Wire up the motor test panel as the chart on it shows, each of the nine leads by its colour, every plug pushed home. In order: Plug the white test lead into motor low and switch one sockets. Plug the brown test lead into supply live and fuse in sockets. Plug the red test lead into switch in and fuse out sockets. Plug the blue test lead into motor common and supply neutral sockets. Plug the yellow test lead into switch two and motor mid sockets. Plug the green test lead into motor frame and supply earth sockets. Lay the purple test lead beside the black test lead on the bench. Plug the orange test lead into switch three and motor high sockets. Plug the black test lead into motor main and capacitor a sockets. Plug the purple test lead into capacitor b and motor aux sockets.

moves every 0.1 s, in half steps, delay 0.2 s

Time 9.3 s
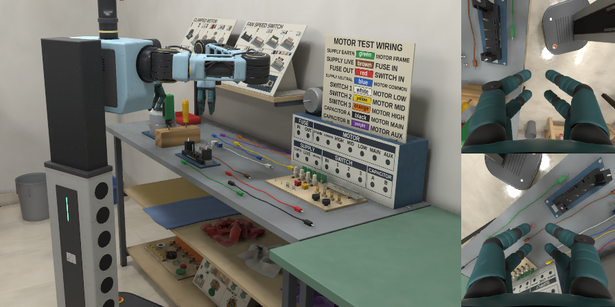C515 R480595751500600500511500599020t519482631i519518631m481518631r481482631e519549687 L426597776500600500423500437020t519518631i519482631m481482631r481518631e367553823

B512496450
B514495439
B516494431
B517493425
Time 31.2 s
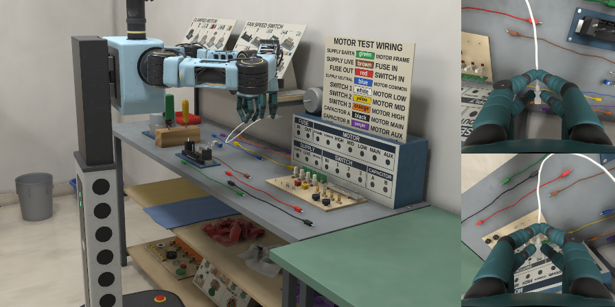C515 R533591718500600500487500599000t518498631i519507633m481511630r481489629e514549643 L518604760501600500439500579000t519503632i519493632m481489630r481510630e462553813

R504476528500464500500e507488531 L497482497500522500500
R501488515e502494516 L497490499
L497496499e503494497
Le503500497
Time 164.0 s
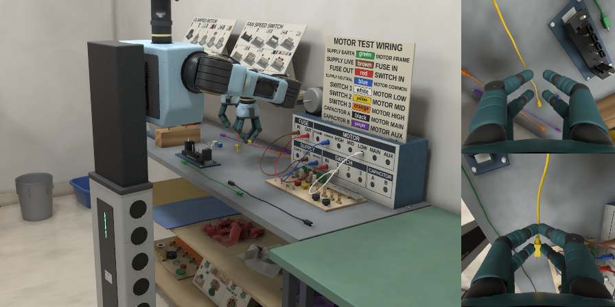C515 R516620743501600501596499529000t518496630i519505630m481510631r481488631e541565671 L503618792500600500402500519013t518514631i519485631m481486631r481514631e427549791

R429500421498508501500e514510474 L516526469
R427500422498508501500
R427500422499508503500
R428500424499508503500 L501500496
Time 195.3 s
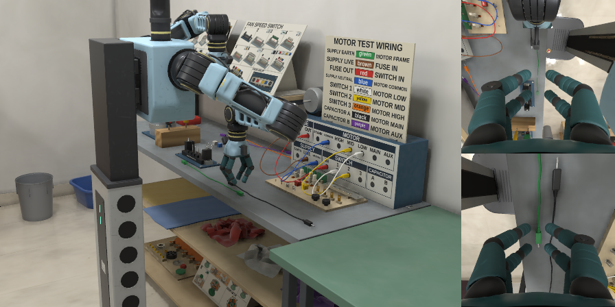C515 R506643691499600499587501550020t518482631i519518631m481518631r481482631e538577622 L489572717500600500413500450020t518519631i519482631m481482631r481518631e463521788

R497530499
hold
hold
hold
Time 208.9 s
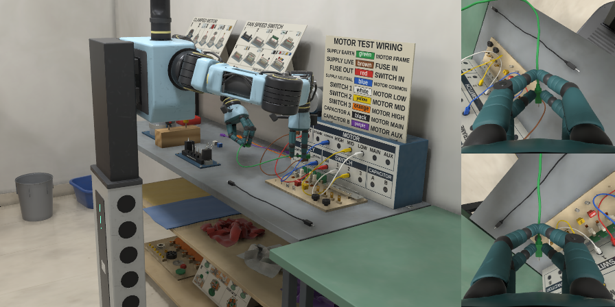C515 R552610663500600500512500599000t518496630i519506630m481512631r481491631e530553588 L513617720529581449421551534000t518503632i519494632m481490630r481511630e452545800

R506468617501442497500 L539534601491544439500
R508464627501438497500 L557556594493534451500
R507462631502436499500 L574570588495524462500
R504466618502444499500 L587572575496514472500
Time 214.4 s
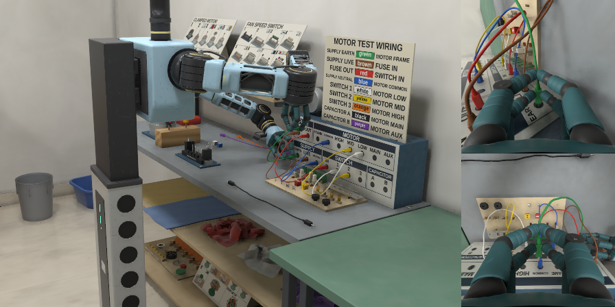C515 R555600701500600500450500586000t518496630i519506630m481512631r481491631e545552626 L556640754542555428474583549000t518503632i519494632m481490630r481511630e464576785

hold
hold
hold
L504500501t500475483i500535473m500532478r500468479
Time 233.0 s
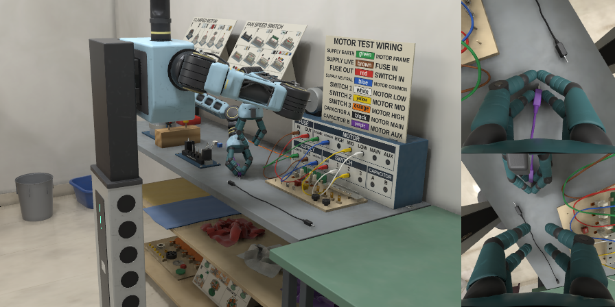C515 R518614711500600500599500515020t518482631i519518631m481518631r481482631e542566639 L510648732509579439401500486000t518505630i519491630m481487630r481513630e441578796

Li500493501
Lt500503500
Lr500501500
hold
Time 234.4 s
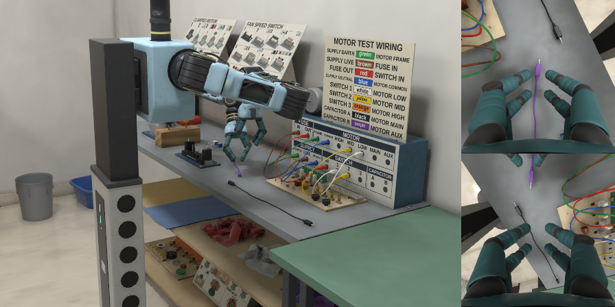C515 R518614711500600500599500515020t518482631i519518631m481518631r481482631e542566639 L508638747508587452401501486019t518518631i519482631m481482631r481518631e435569801

R484514544 L478458644545504507500e475454513
R476524575 L478458644545502507500
R469534603 L479460635543502506500
R464540619 L481466618538502505500
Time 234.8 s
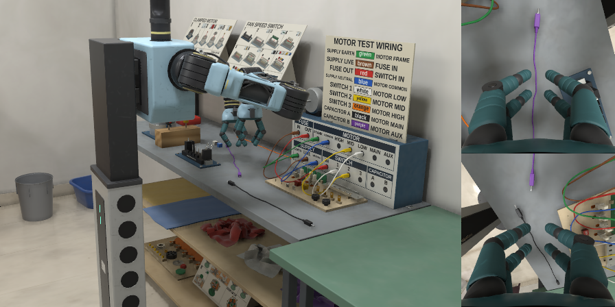C515 R517615714500600500599500515020t518482631i519518631m481518631r481482631e542567642 L505631771504596474401501488019t518518631i519482631m481482631r481518631e429561804

R465538615 L485474588530502506500
R470532598e452502592 L490482555
R477522566 L493490528511500502500
L497494510
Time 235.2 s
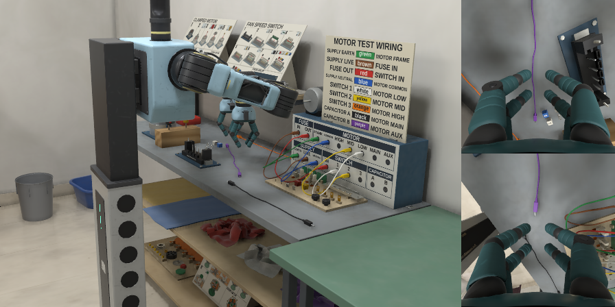C515 R512621732499600499599501514020t518482631i519518631m481518631r481482631e535569660 L501625792502600495401501490019t518518631i519482631m481482631r481518631e426556805

hold
R498500501
hold
hold
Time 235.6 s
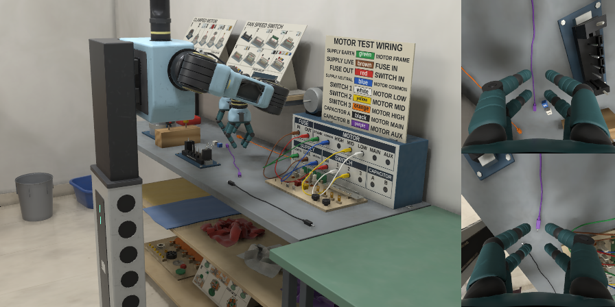C515 R509624741500600499599500514020t518482631i519518631m481518631r481482631e531569668 L501624796501600500401501490019t518518631i519482631m481482631r481518631e425556805

R499518498500506500500
R501540497500510500500
R502568495500516500500
R502584495502516499500
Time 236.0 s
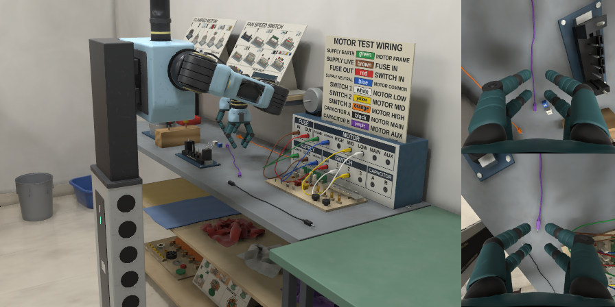C515 R509625741500600500599500514020t518482631i519518631m481518631r481482631e530569668 L501624796501600500401501490019t518518631i519482631m481482631r481518631e425556805

R501592496502514499500
R501590496502512499500
R499578496
R501562496e486518503
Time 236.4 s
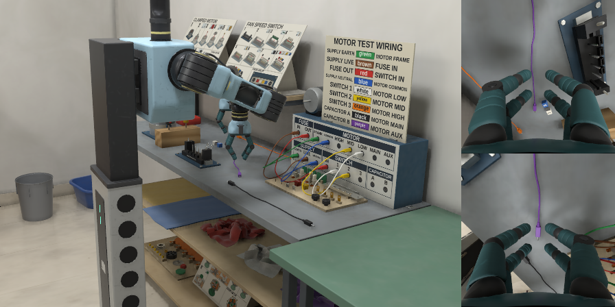C515 R510637741500600500600500505020t518482631i519518631m481518631r481482631e528575667 L501624796501600500401501490019t518518631i519482631m481482631r481518631e425556805

R499544498
R499530498
R499516498
hold
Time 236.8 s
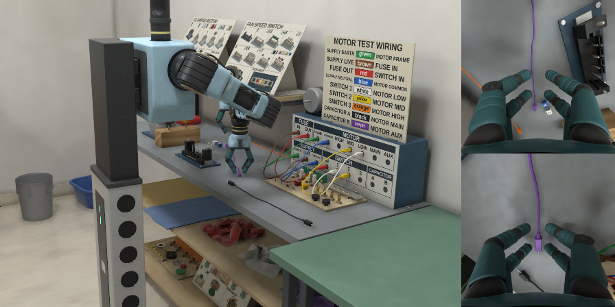C515 R510649741500600500600500502020t518482631i519518631m481518631r481482631e525579667 L501624796501600500401501490019t518518631i519482631m481482631r481518631e425556805

hold
hold
R500498500
R501496502500502500500
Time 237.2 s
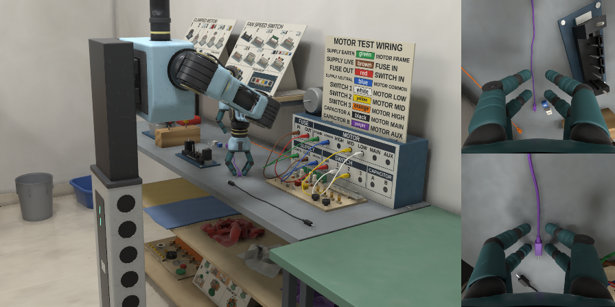C515 R510651741500600500600500502020t518482631i519518631m481518631r481482631e525580667 L501624796501600500401501490019t518518631i519482631m481482631r481518631e425556805

R501498504
R501504504
hold
hold
hold
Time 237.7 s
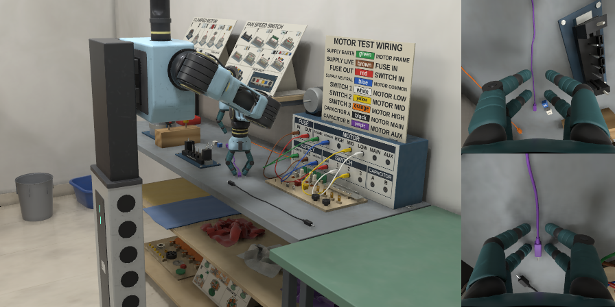C515 R510651742500600500600500501020t518482631i519518631m481518631r481482631e524579668 L501624796501600500401501490019t518518631i519482631m481482631r481518631e425556805

hold
R499504498t500505500i500495500m500495500r500505500
R499506496
Rt500505500i500495500
R501506496t500505500i500495500m500495500r500505500
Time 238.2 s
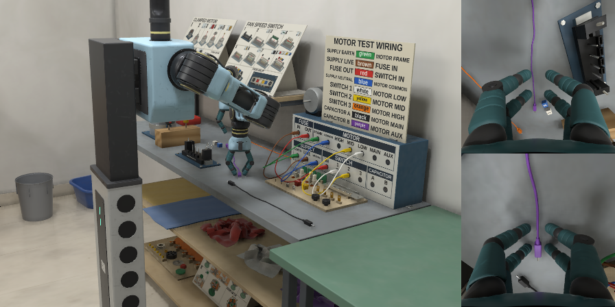C515 R510651742500600500600500502018t518482631i519517631m481518631r481482631e524579668 L501624796501600500401501490019t518518631i519482631m481482631r481518631e425556805

Rt500505500i500495500m500495500
Rt500506500i500495500m500495500r500505500
R501506496500502500500t500506500i500495500m500500499r500499500
Rt500506500i500495500
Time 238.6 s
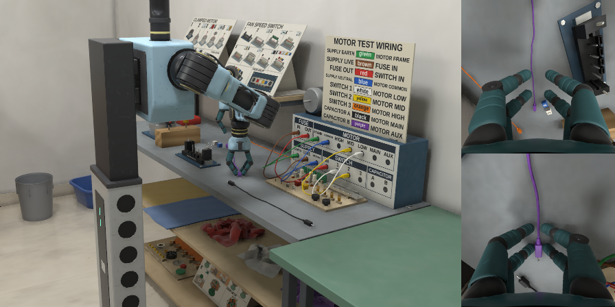C515 R510651742500600500600500502006t518488631i519511631m481514631r481488631e524580668 L501624796501600500401501490019t518518631i519482631m481482631r481518631e426556805

Rt500505498i500492497m500490497r500510497
Rt500514492i500478487m500475488r500525488
Rt500523485i500466475m500463477r500537476
Rt500525483i500464472m500462473r500538473
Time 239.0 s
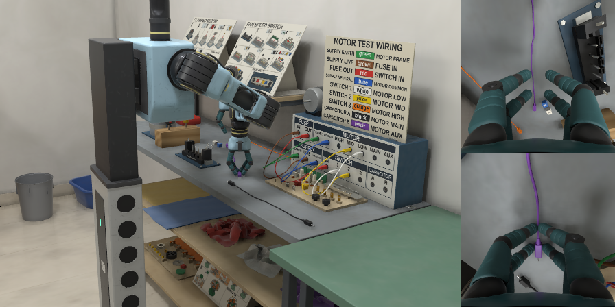C515 R510651742500600501600500501000t518493632i519507631m481513631r481488631e524580668 L501624796501600500401501490019t518518631i519482631m481482631r481518631e426556805

R503506497499500498500t500523485m500463474
Ri500466473
hold
hold
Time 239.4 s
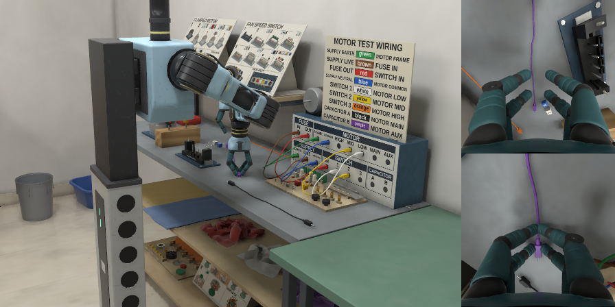C515 R510651742500600500600500501000t518495629i519505630m481511630r481489631e524580668 L501624796501600500401501490019t518518631i519482631m481482631r481518631e426556805

hold
R503504497
R503498497
R503492497
R501478497
R498466501
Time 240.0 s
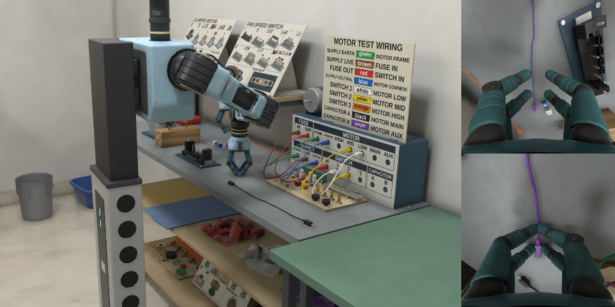C515 R510651742500600500600500501000t518495629i519505630m481511630r481489631e524580668 L501624796501600500401501490019t518518631i519482631m481482631r481518631e426556805

R498456501
R498456501
R498468501
hold
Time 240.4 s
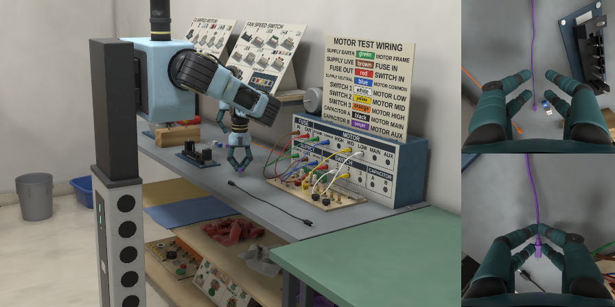C515 R510646742500600500600500501000t518495629i519505630m481511630r481489631e525578668 L501624796501600500401501490019t518518631i519482631m481482631r481518631e425556805

hold
R499496498
hold
hold
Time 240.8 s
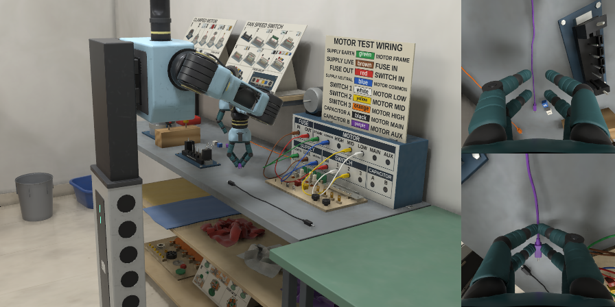C515 R510643743500600500600500501000t518495629i519505630m481511630r481489631e526577668 L501624796501600500401501490019t518518631i519482631m481482631r481518631e425556805

hold
R500494481500492500500 L508498482
R499490462500486500500 L516498469501500502500
R500486436500480500500 L521498458
R504486416501480502500e544494433 L520498461
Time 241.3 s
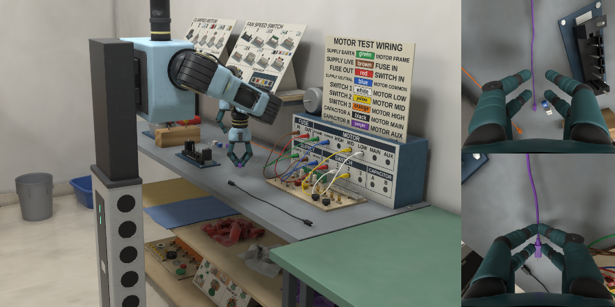C515 R510642742500600500600500502000t518495629i519505630m481511630r481489631e526577668 L501624796501600500401501490019t518518631i519482631m481482631r481518631e426556805

R506490404501484502500 L514498474
R508494397
R507498395498496501500
R509498395
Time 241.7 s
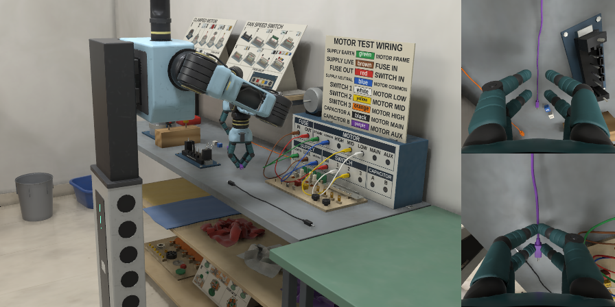C515 R510640731500600501599500512000t518495629i519505630m481511630r481489631e533576658 L504624790500600500401500490019t518518631i519482631m481482631r481518631e430557805

R509500395
R510500399
R509500412e513488423 L499500496
R506500430
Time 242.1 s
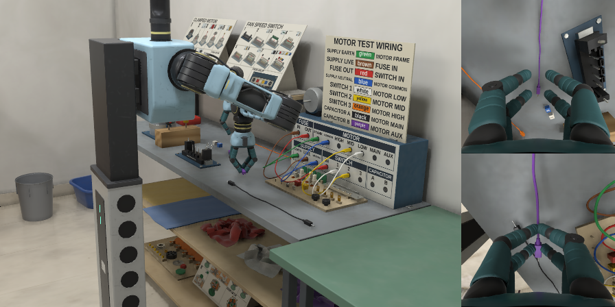C515 R512640714500600501599500514000t518495629i519505630m481511630r481489631e538576642 L505624790500600500401500490019t518518631i519482631m481482631r481518631e430557805

R503500454
hold
hold
hold
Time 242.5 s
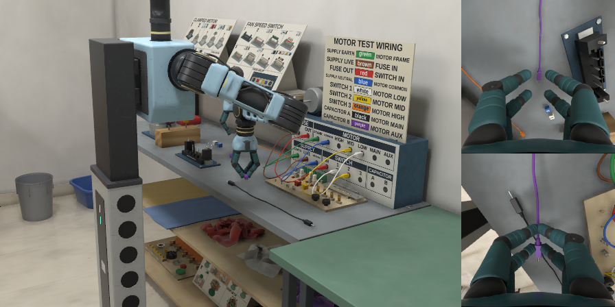C515 R513640702500600501599500514000t518495629i519505630m481511630r481489631e540574630 L505624789500600500401500490019t518518631i519482631m481482631r481518631e430557805

hold
hold
L497516499500502500500
L494538502500504500500
L493568505
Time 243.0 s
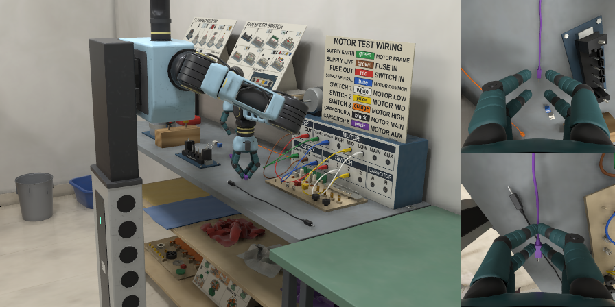C515 R513640701500600500599500514000t518495629i519505630m481511630r481489631e540574630 L505624790500600500401500490019t518518631i519482631m481482631r481518631e430557805

L493586505500506500500
L493594505
L494590502e514524493
L496578501501502497500
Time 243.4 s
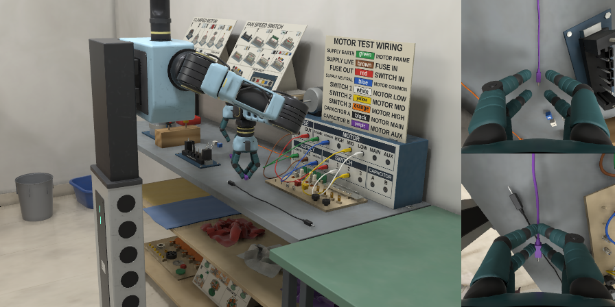C515 R513640701500600500599500514000t518495629i519505630m481511630r481489631e540574630 L504633790499600500400499492019t518518631i519482631m481482631r481518631e431560804

L497564499
L497546499
L497530499
L499514498
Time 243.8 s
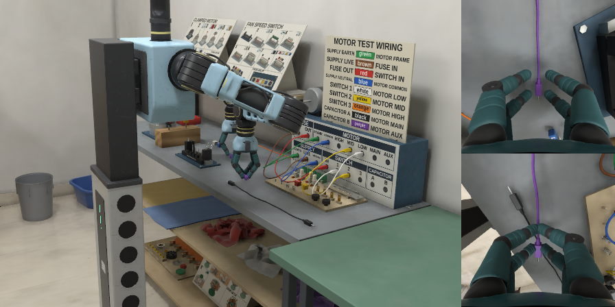C515 R513640701500600500599500514000t518495629i519505630m481511630r481489631e540574630 L504647791500600500400500493019t518518631i519482631m481482631r481518631e433564803

hold
hold
hold
Lt500495500i500505500m500505500r500495500
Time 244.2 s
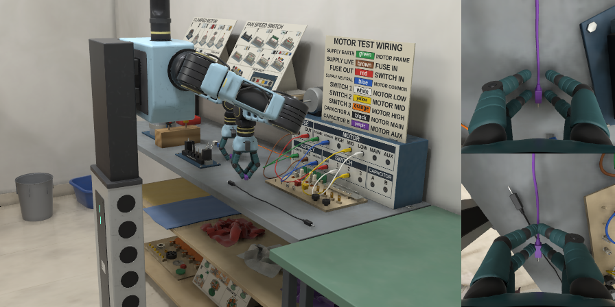C515 R513640701500600500599500514000t518495629i519505630m481511630r481489631e540574630 L503651791500600500400500494019t518518631i519482631m481482631r481518631e434566802

L499504498
Lt500495500i500505500m500505500r500495500
Lt500495500i500505500m500505500r500495500
Lt500495500i500505500m500505500r500495500
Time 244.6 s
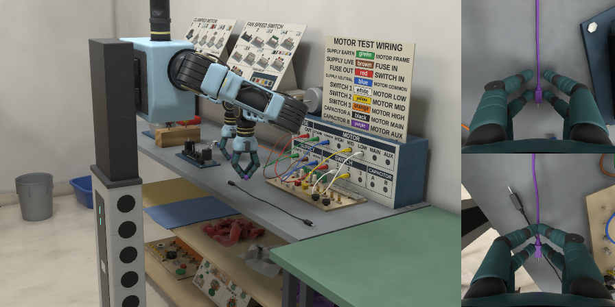C515 R513640701500600500599500514000t518495629i519505630m481511630r481489631e540574630 L504651791500600500400500494012t518514631i519486631m481485631r481515631e434566802

Lt500495500i500505500m500506500r500494500
Lt500495500i500505500m500501500r500499500
Lt500495500i500505500r500499499
Lt500495500i500505500m500500499
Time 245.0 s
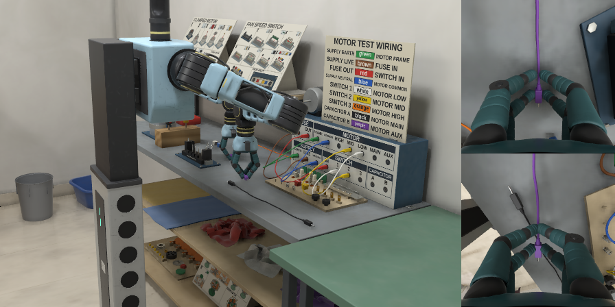C515 R513640701500600500599500514000t518495629i519505630m481511630r481489631e540574630 L504651791500600500400500494001t518508631i519491631m481488632r481514632e434566802

Lt500494499i500506499
L497506499t500493499i500507499
Lt500494497i500509496m500508497r500493497
Lt500484491i500524486m500524488r500477489
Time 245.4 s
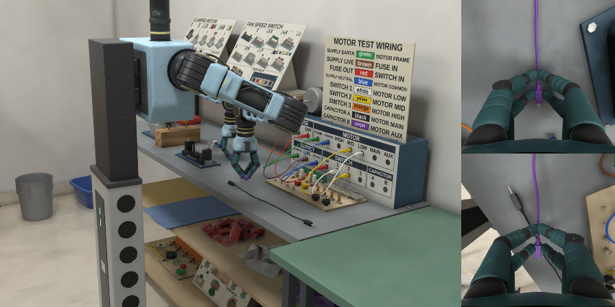C515 R513640701500600500599500514000t518495629i519505630m481511630r481489631e540574630 L504651791500600500400500494000t518506632i519493632m481487631r481514631e434566802

Lt500475483i500536473m500535477r500465478
Lt500473481i500539469m500538473r500462474
Lt500474482
Li500538470
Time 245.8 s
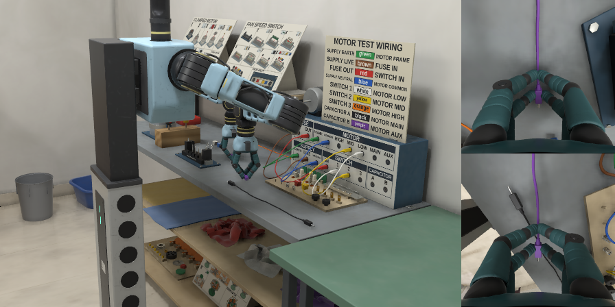C515 R513640701500600500599500514000t518495629i519505630m481511630r481489631e540574630 L504651791501600500400501494000t518504631i519494631m481490631r481512630e434566802

L495504498
L495498498
L495490498
L497478497
L499466496
L500456494
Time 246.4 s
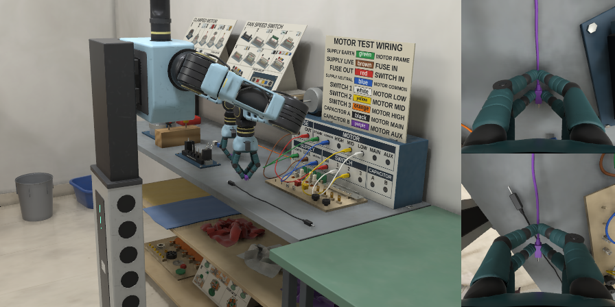C515 R513640701500600500599500514000t518495629i519505630m481511630r481489631e540574630 L503651791500600500400500494000t518504631i519494631m481490631r481511630e433566802

L499456492
L500466494
hold
hold
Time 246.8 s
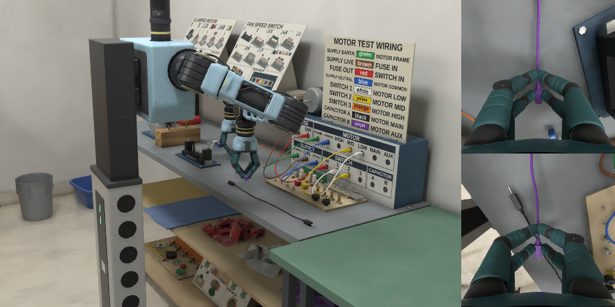C515 R513640701500600500599500514000t518495629i519505630m481511630r481489631e540574630 L503645790501600500400501494000t518504631i519494631m481490631r481511630e432564803

hold
hold
R498482501 L500478494
R499464503 L499456492
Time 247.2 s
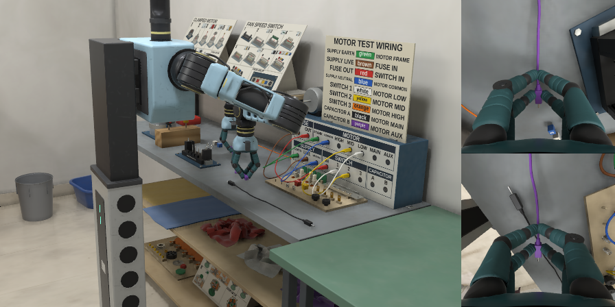C515 R513640701500600500599500514000t518495629i519505630m481511630r481489631e540574630 L503642790500600500400500494000t518504631i519494631m481490631r481511630e432563803

R503440501500498500500 L502426482
R511430494 L504408471500498500500
R526434472500494500500 L508402446500492500500
R545450443500490500500 L514408421501488502500
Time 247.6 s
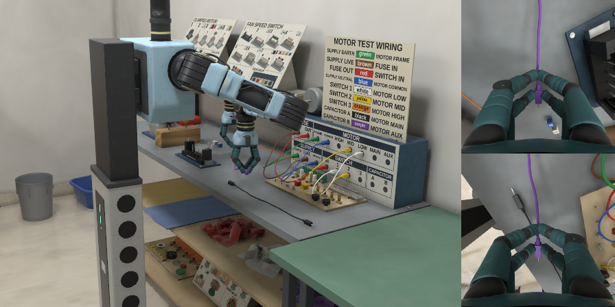C515 R513634702500600500599500515000t518495629i519505630m481511630r481489631e540573630 L504635789501600500400501494000t518504631i519494631m481490631r481511630e431561804

R567470410500486500500e499456396 L523424392499482503500e554488495
R584486387500482500500 L528440371499478503500
R594498372500480500500 L530460359500476500500
R597502369498480501500 L529476356500476500500
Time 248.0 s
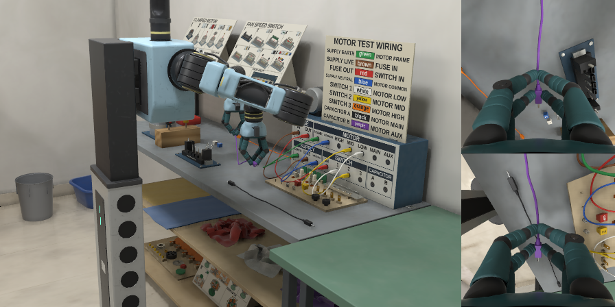C515 R521626692500600501598500520000t518495629i519505630m481511630r481489631e542567621 L506621776500600500401500486000t518504631i519494631m481490631r481511630e434558804

R595502368497480499500 L529488356500476500500
R595502370497480499500 L527494356498476501500
R595502370499480498500 L527502356498474501500e604520441
R595502370499478498500 L527510356498474501500
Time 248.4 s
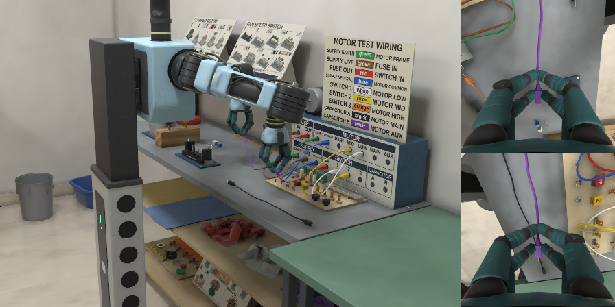C515 R537626671500600501595500531000t518495629i519505630m481511630r481489631e535560598 L512617752500600501404500473000t518503631i519494631m481490631r481511630e449560800

R595500370499478498500 L529526358499474498500
R592502373497480499500 L528540360499476498500
R581512388497482499500 L523558377499480498500
R567526408497486499500 L518570398497484499500
